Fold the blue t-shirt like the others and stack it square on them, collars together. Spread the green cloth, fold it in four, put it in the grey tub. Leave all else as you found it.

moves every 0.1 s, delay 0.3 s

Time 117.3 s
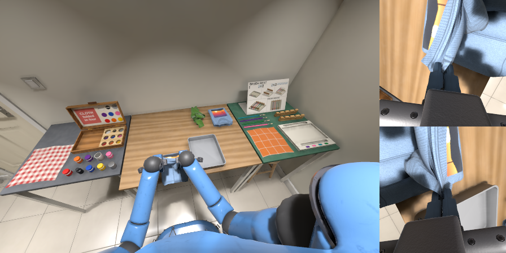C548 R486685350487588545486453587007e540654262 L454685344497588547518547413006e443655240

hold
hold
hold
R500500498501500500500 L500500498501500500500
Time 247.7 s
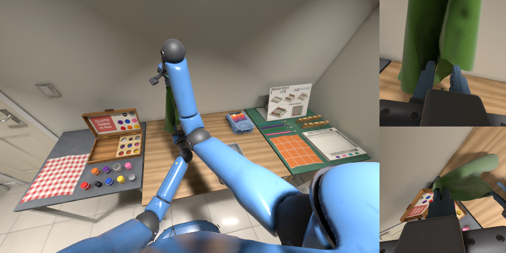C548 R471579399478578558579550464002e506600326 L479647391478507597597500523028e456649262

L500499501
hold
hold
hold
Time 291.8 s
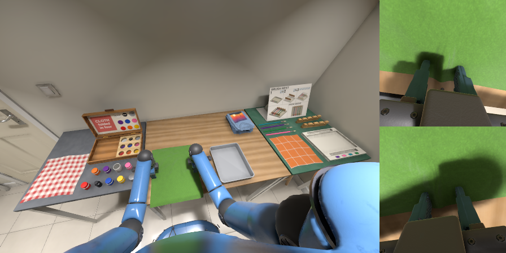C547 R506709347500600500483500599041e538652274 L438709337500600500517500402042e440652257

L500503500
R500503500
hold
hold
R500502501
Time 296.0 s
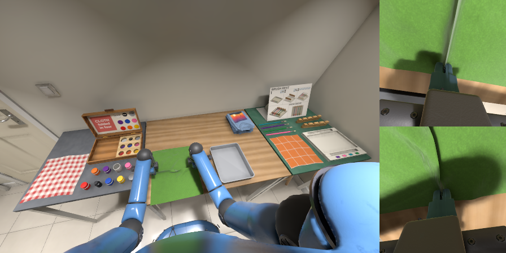C548 R506706346500600500483500598002e539652273 L438706336500600500517500402002e441652256

R501471501508500501500 L499471501508500501500
R500467502509500502500 L500467500509500502500
R500464501509500502500 L501464500509499502500
R500462502509500502500 L501462501509499502500
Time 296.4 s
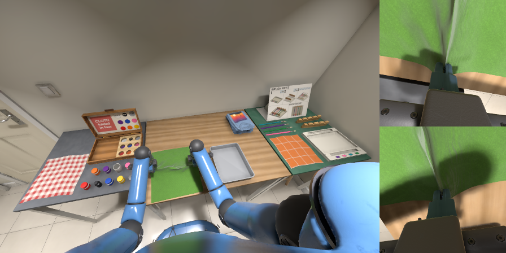C548 R506696346499600504483496598002e539652272 L438696336499600505517505402002e441652255

R500462502509500502500 L500462501508500502500
R500464503509499501500 L500464501509500502500
R500466502509499501500 L499466501509500501500
R499470502509500502500 L499470501509500501500
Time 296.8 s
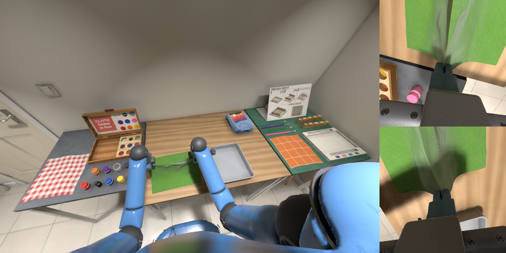C547 R506680348496598518483481597002e540653270 L438680337497598519518519404002e441653252

R499474503509500502500 L499474502509499502500
R496479510508497502500 L498479506507497502500
R493482518506495501500 L495482511506495501500
R489485529505494501500 L491485517505494501500
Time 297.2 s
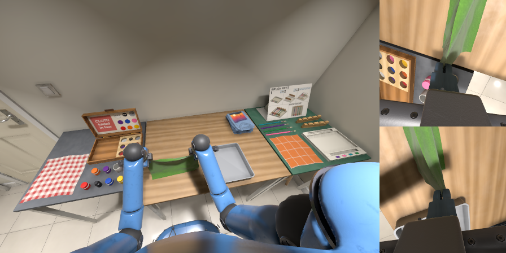C548 R506665348494595532483468593002e539653269 L438665337495595532517533407002e441653252

R485488537505494502500 L488488521505494502500
R484491539504494501500 L488492522504494502500
R485494537504494501500 L490494522503494501500
R486497534502494501500 L491497520502494500500
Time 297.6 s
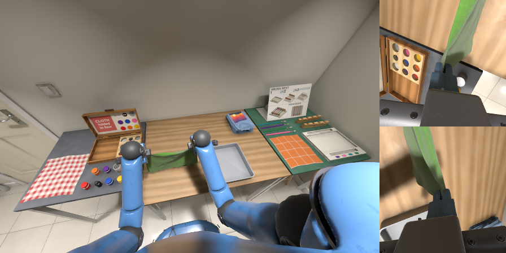C547 R503657356490591540478458588002e537652275 L435657342490591541522542412002e441653255

R487499533500494500500 L491499519500493500500
R487500533500494499500 L492500519499493499500
R487501534500493499500 L492501520499494499500
R486501535499493500500 L492501520499494500500
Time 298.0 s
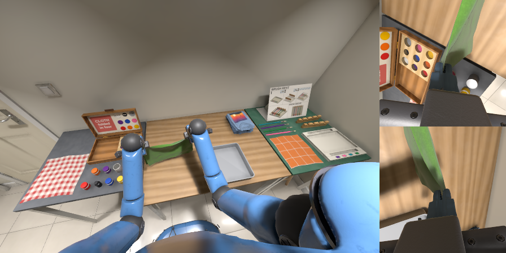C548 R496654373484589543471454584002e532647287 L431654351485589543530546416002e441650262

R486500535499494500500 L492500521499494500500
R486500535499494500500 L493500521500494499500
R486501534499494500500 L493501521500493499500
R488501532500494500500 L494501520499494500500
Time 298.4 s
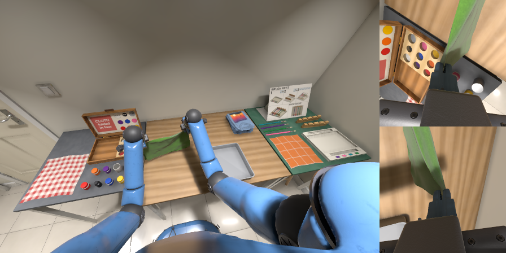C548 R490655388481590540462456581002e528640299 L427655360481590540538544419002e440647271

R489501528500495500500 L495501517499495500500
R492501520500497500500 L497500512
R496500511500498499500 L498500507500498500500
R498500504 L499500502
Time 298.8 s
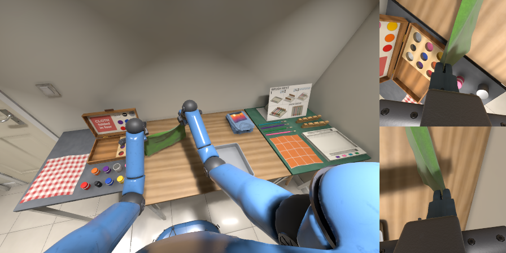C548 R485655403478591536454457578002e525629312 L424655370479591537546542422002e440643280

hold
L500499499
hold
hold
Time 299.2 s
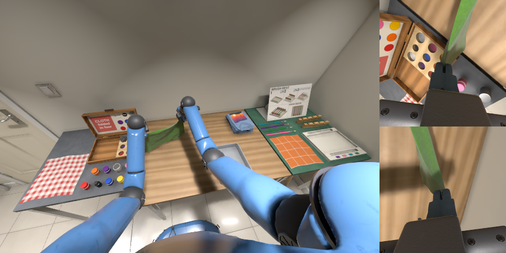C548 R482656410478591535451458577002e523624317 L423656374477591535549542424002e439641283

hold
hold
hold
hold
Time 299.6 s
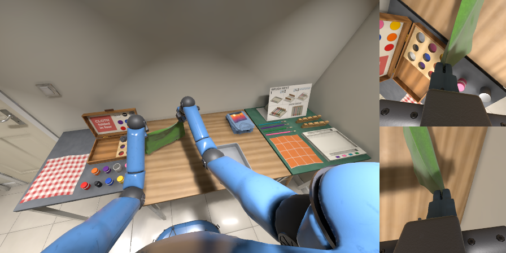C548 R482656410478591535451458577002e523624317 L423656374477591535549542424002e439641283

hold
hold
hold
hold
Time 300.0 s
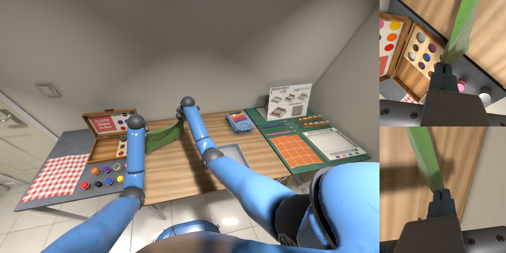C548 R482656410478591535451458577002e523624317 L423656374477591535549542424002e439641283

hold
hold
hold
hold
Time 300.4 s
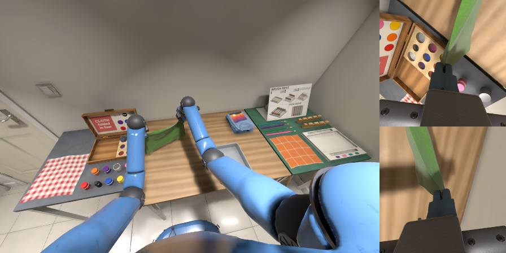C548 R482656410478591535451458577002e523624317 L423656374477591535549542424002e439641283

L500500500
R500501500 L500501500
R501503499 L500503499
R501505498 L501505498
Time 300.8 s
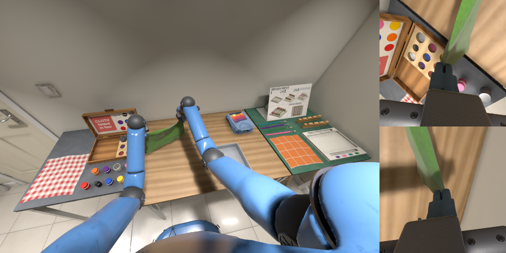C548 R482656410478591535451458577002e523624317 L423656374477591535549542424002e439641283

R502506497 L502506498
R503506496500499500500 L502506497
R503506495 L503507495
R504507494 L504507493
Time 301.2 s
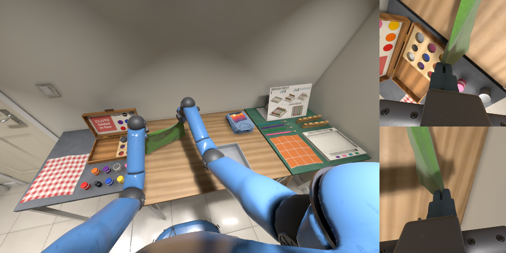C548 R482657409478591535451458577002e523625316 L423657373477591535549542424002e439641282

R507507489500499501500 L508507488500499500500
R510507485 L512507483500498500500
R512507482500498500500 L514507480
R513506481 L514506478500499500500
